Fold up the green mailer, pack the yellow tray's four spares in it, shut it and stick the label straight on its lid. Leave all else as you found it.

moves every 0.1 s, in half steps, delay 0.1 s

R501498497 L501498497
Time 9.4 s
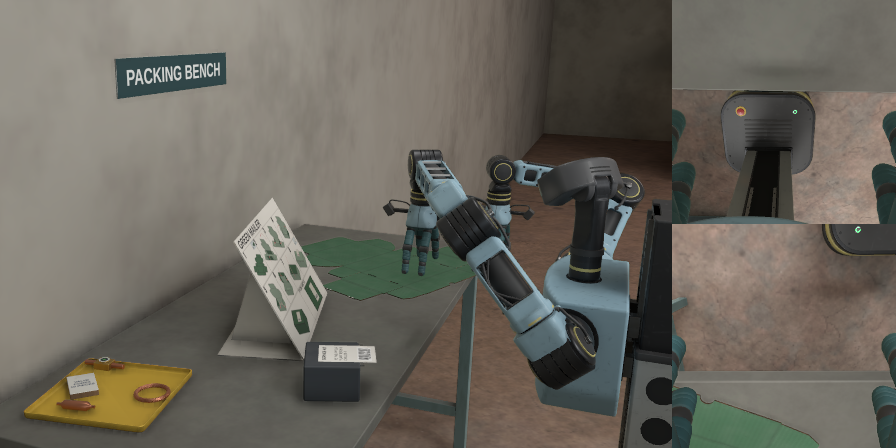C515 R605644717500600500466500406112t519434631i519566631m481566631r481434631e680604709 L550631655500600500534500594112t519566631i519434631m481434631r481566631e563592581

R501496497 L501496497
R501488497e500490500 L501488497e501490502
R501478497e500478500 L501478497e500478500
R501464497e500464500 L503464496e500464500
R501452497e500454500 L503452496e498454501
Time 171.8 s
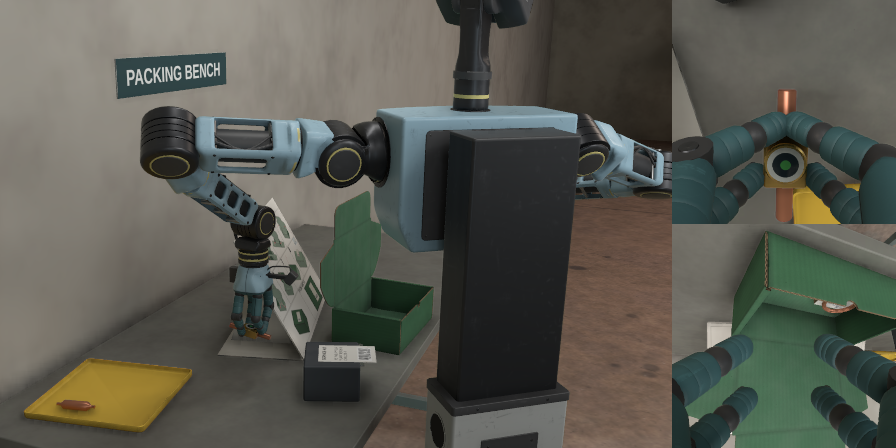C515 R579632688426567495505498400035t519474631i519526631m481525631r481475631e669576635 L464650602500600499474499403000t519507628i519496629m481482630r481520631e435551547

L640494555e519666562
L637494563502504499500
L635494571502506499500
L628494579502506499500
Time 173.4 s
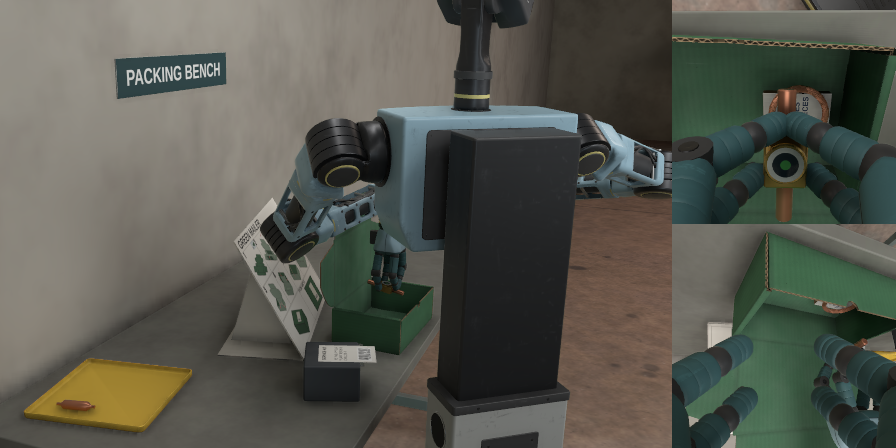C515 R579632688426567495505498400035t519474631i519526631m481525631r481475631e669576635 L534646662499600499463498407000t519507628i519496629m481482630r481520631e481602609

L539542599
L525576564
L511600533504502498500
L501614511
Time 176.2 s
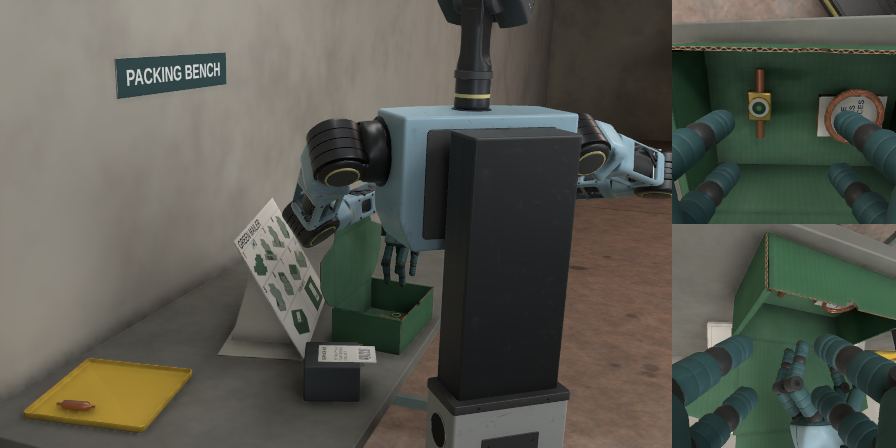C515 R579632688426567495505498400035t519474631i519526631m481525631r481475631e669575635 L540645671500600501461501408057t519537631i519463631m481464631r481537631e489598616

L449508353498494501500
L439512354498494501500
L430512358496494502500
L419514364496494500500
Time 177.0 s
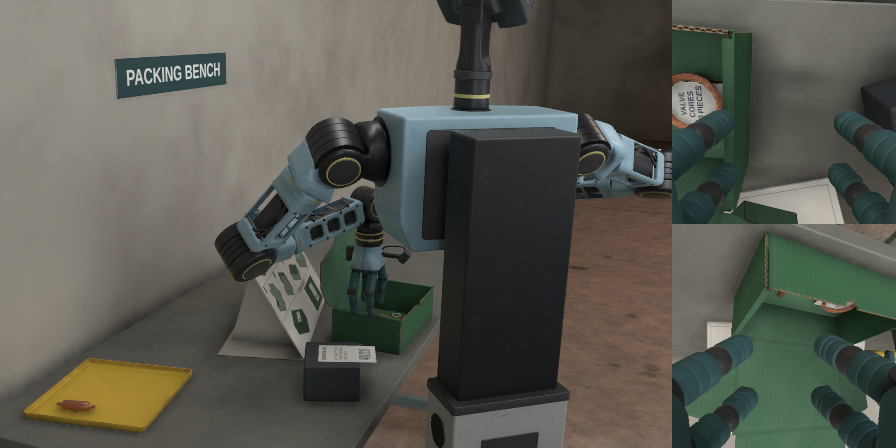C515 R579632688426567495505498400035t519474631i519526631m481525631r481475631e669576635 L517648629500600501468501405057t519537631i519463631m481464631r481537631e460605585

L373508409498494501500
L367506419498494501500
L361504426498494501500
L358504432498494501500
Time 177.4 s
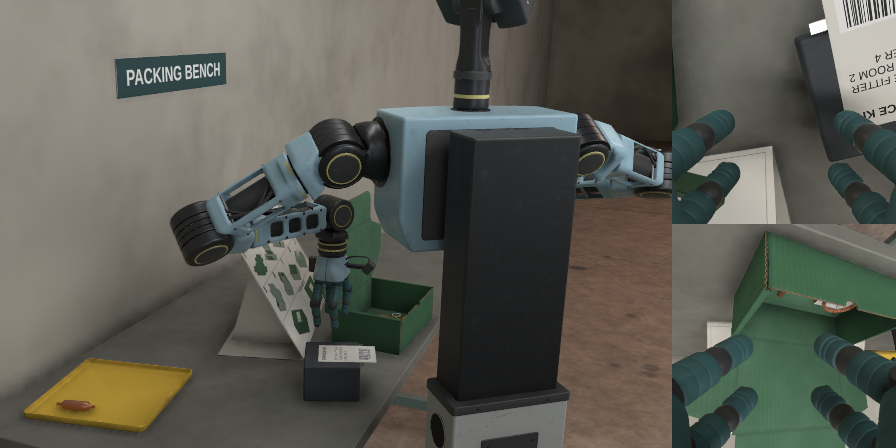C515 R579632688426567495505498400035t519474631i519526631m481525631r481475631e669576635 L498649615500600500472501404057t519537631i519463631m481464631r481537631e444592565

L358502437498494501500
L357500440498494501500
L357498440499494503500
L356498441501494502500
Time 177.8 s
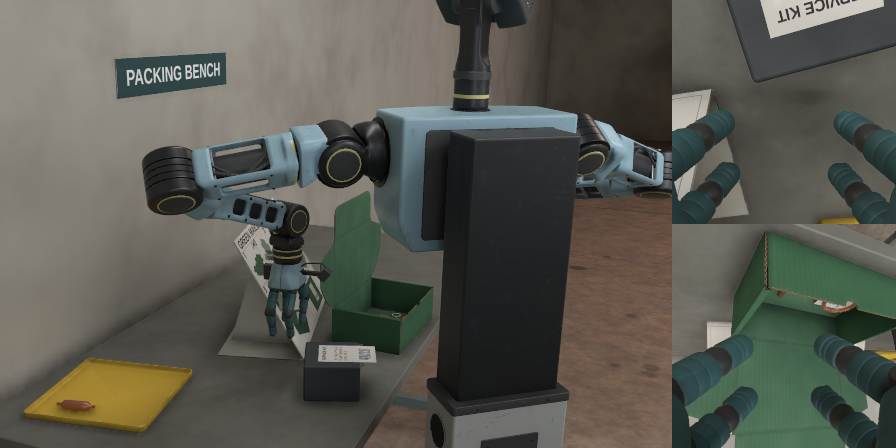C515 R579632688426567495505498400035t519474631i519526631m481525631r481475631e669576635 L475650605501600499475500403057t519537631i519463631m481464631r481537631e435565550

L357498440501494502500
L356496441501494502500
L356496442501494502500e524416481
L356494442500492500500
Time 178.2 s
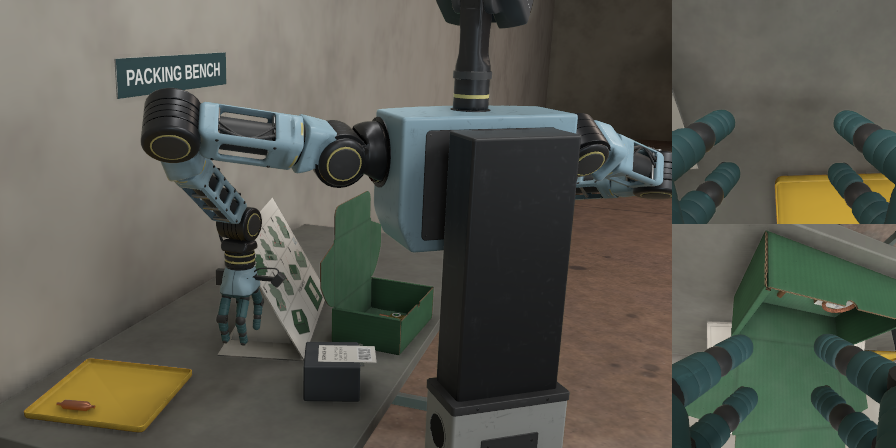C515 R579632688426567495505498400035t519474631i519526631m481525631r481475631e669576635 L453650596500600500478500403057t519537631i519463631m481464631r481537631e437542545

L357494440
L357494440501494502500
L357494440499494503500
L357492440499494503500
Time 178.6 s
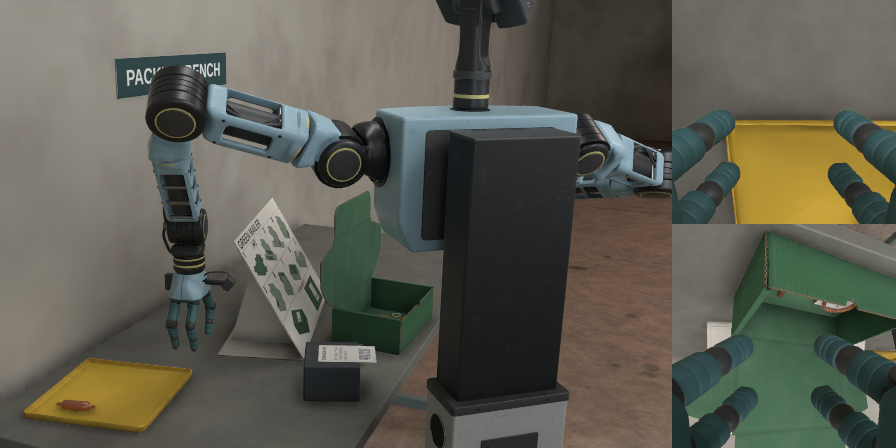C515 R579632688426567495505498400035t519474631i519526631m481525631r481475631e669576635 L430650587501600500481500402057t519537631i519463631m481464631r481537631e440533543

L358492441499494503500
L360492440501494502500
L360494440501494502500
L362498440500494500500
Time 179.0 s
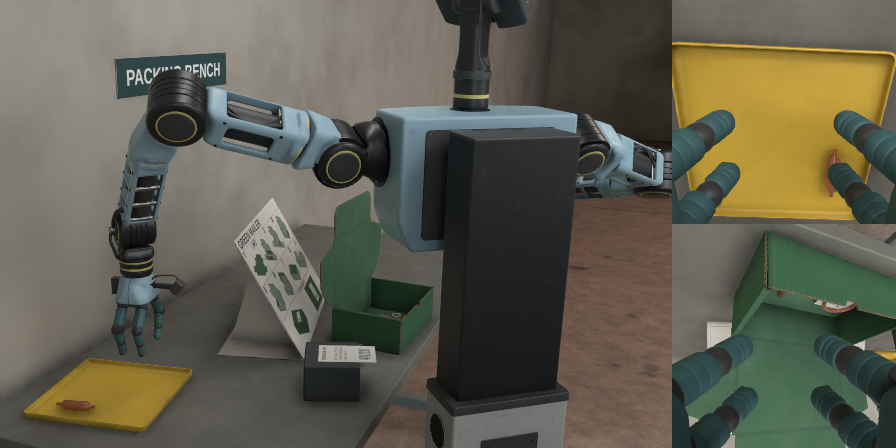C515 R579632688426567495505498400035t519474631i519526631m481525631r481475631e669576635 L407649577500600500485500401057t519537631i519463631m481464631r481537631e440534540

L365508442498494501500
L385540450
L412572463
L448568475499498503500
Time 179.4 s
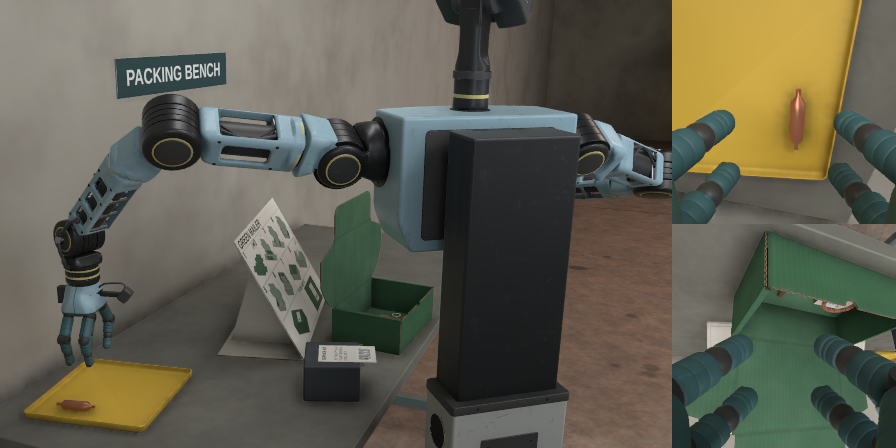C515 R579632688426567495505498400035t519474631i519526631m481525631r481475631e669576635 L386651569501600500488500401057t519537631i519463631m481464631r481537631e438544541

hold
L494518494
hold
hold
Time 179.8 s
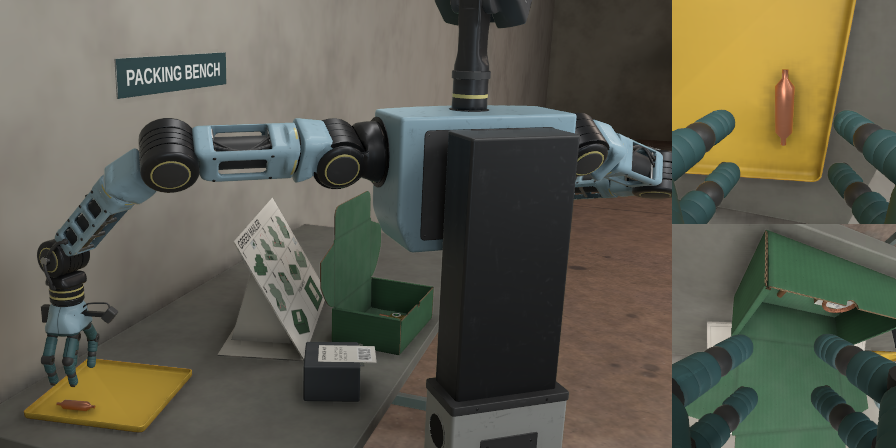C515 R579632688426567495505498400035t519474631i519526631m481525631r481475631e669576635 L381658566500600500489500401057t519537631i519463631m481464631r481537631e436554544

hold
hold
L502500499
L502518499t500495500i500505500m500505500r500495500
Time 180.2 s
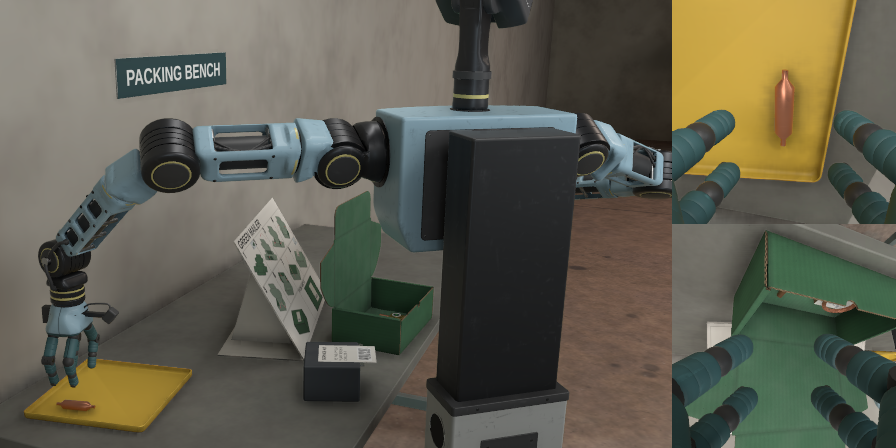C515 R579632688426567495505498400035t519474631i519526631m481525631r481475631e669576635 L381659567500600500489499401057t519537631i519463631m481464631r481537631e436554544

L499550498502502499500
L497574499t500495500i500505500m500505500r500495500
L498582501t500495500i500505500m500505500r500495500
L500570500500500500500t500495500i500505500m500505500r500495500
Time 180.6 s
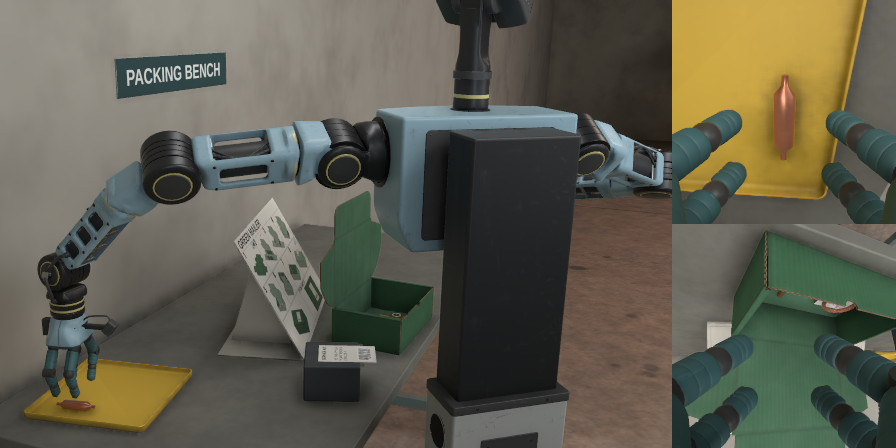C515 R579632688426567495505498400035t519474631i519526631m481525631r481475631e669576635 L381666567500600500488500401047t519532631i519468631m481468631r481532631e435559547

L502552499t500495500i500505500m500505500r500495500
L502532499t500494500i500505500m500505500r500495500
L502516499t500494500i500505500m500505500r500494500
L502506499t500494500i500505500m500505500r500494500
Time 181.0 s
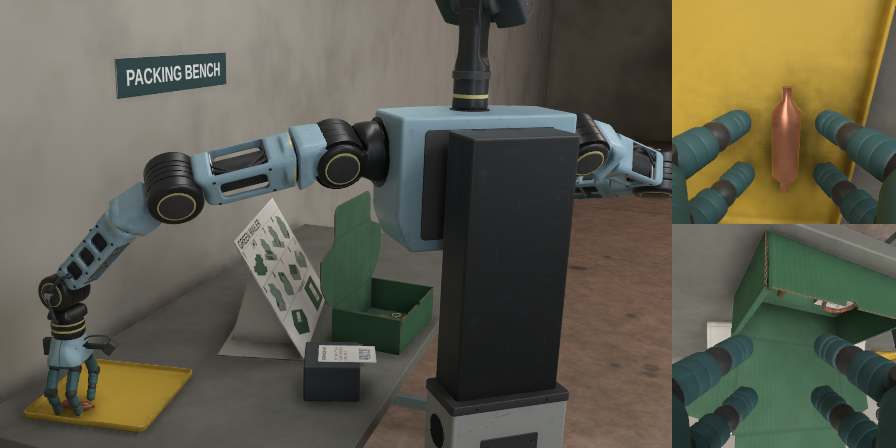C515 R579632688426567495505498400035t519474631i519526631m481525631r481475631e669576635 L381675567501600500488500401035t519525631i519474631m481474631r481527631e436568550

Lt500494500i500505500m500505500r500494500
Lt500494500i500505500m500505500r500494500
Lt500494500i500505500m500505500r500494500
Lt500494500i500505500m500505500r500494500
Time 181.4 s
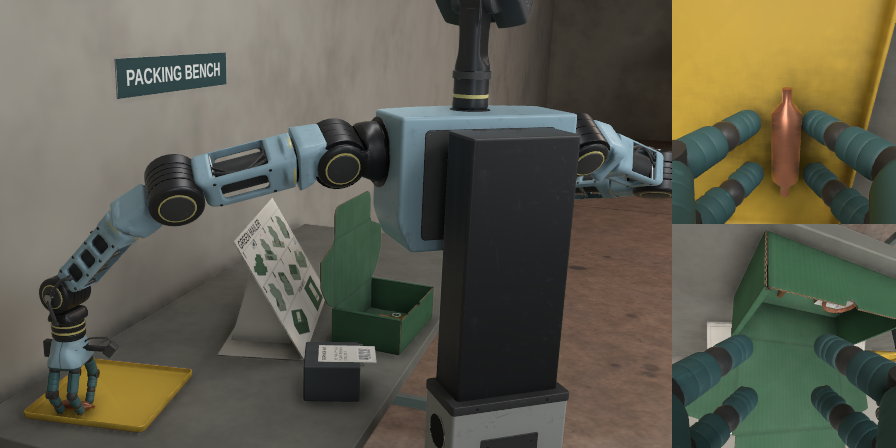C515 R579632688426567495505498400035t519474631i519526631m481525631r481475631e669576635 L381675567500600500488500401022t519517631i519479631m481480631r481520631e436569551

Lt500494500i500505500m500505500r500494500
Lt500494500i500505500m500505500r500494500
Lt500498500i500501500m500501500r500499500
Lt500493497i500511496m500510496r500490496
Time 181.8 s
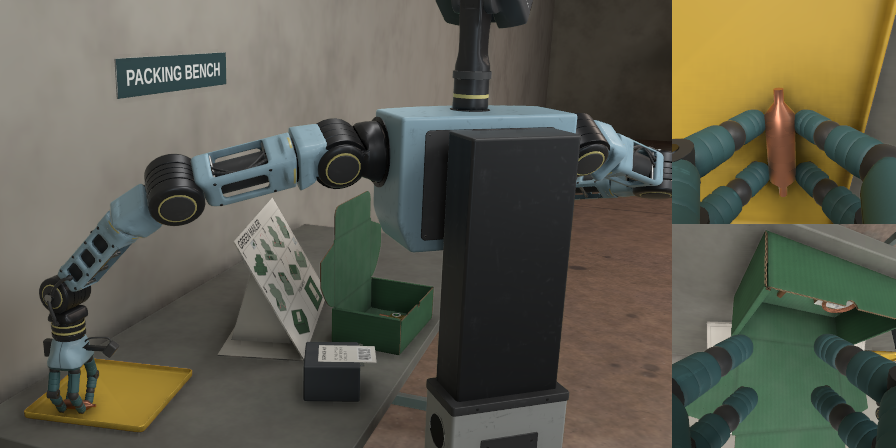C515 R579632688426567495505498400035t519474631i519526631m481525631r481475631e669576635 L381675567500600500488500401014t519513632i519482632m481483632r481515632e436569551

Lt500488493i500520491m500519491r500482491
Lt500484491i500526487m500525488r500476487
Li500525488r500477488
L501490497t500485493m500523489
L501474497
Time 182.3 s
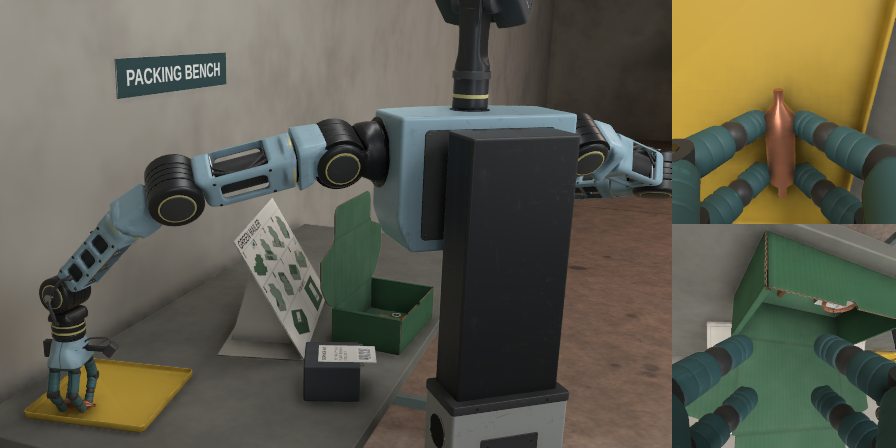C515 R579632688426567495505498400035t519474631i519526631m481525631r481475631e669576635 L381675567500600500488500401012t519511630i519483631m481485631r481513631e436569551

L502448499
L502416499
L502392499
L502378499
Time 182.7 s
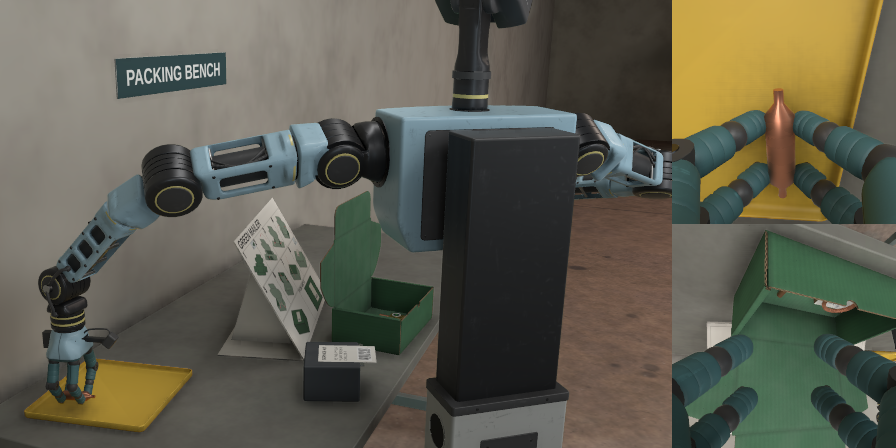C515 R579632688426567495505498400035t519474631i519526631m481525631r481475631e669576635 L381669567500600500488500401012t519511630i519483631m481485631r481513631e435563548

L504394498
L504430498
L502464499
hold
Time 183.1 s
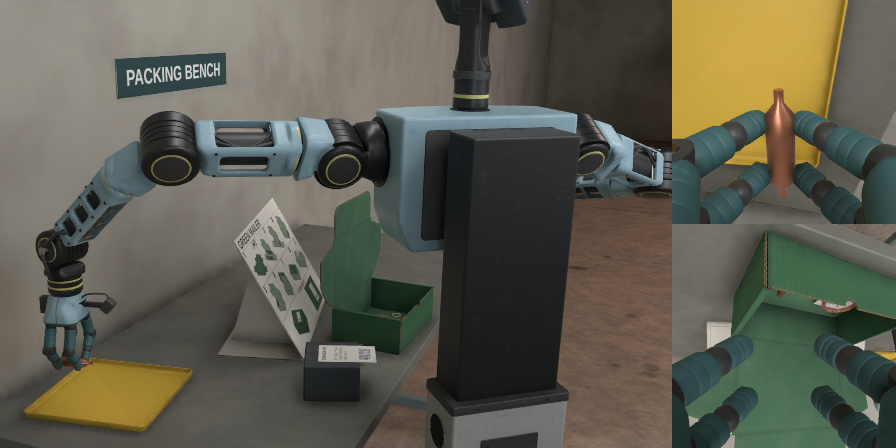C515 R579632688426567495505498400035t519474631i519526631m481525631r481475631e669576635 L381653567500600500488500401012t519511630i519483631m481485631r481513631e436550543

hold
hold
hold
L547498516500502500500
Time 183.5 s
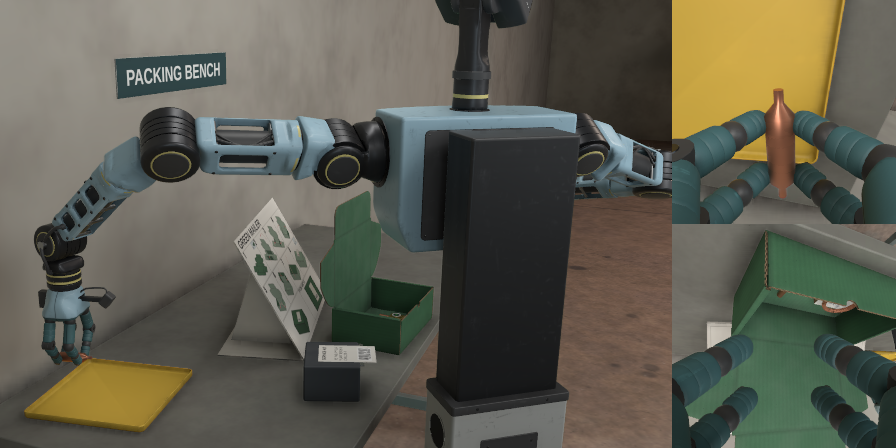C515 R579632688426567495505498400035t519474631i519526631m481525631r481475631e669576635 L381651567500600500488500401012t519511630i519483631m481485631r481513631e436549543

L589498532500504500500
L625498547500506500500
L639496553502506499500
L644496555502506499500
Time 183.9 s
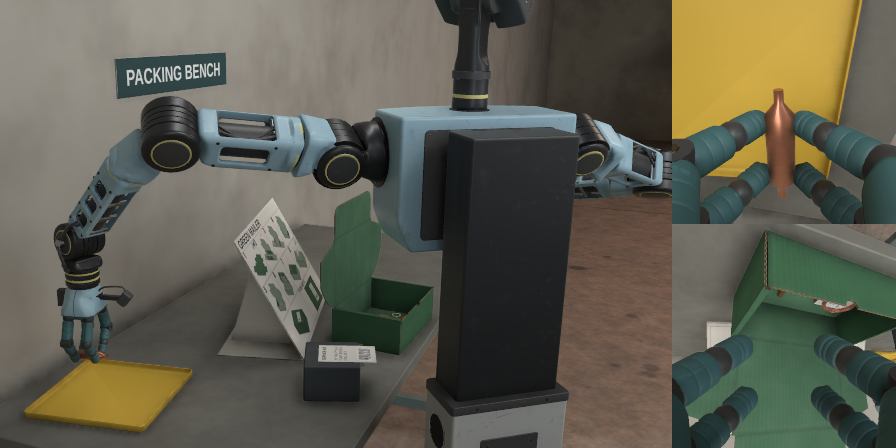C515 R579632688426567495505498400035t519474631i519526631m481525631r481475631e669576635 L390651571500600500487500401012t519511630i519483631m481485631r481513631e438543541

L645496557502506499500
L645496557502506499500
L645496557501506497500
L647498556501506497500
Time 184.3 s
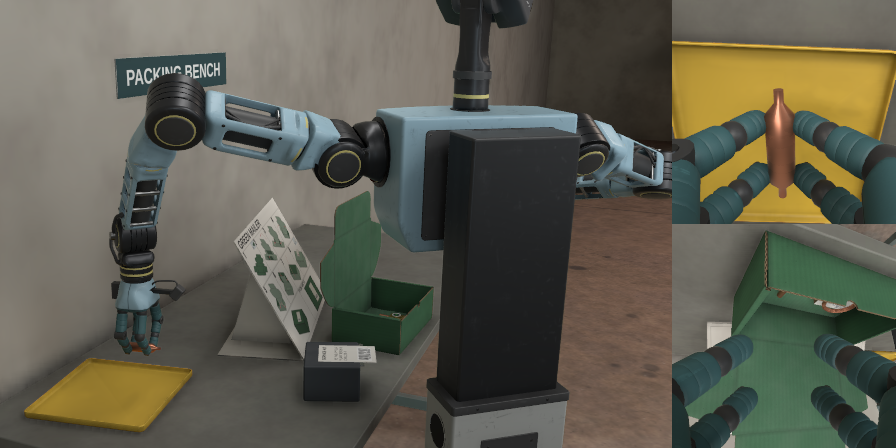C515 R579632688426567495505498400035t519474631i519526631m481525631r481475631e669576635 L413651580499600500483500401012t519511630i519483631m481485631r481513631e440535541

L646498554501506497500
L644498555502508499500
L644496555
L643496556502506499500
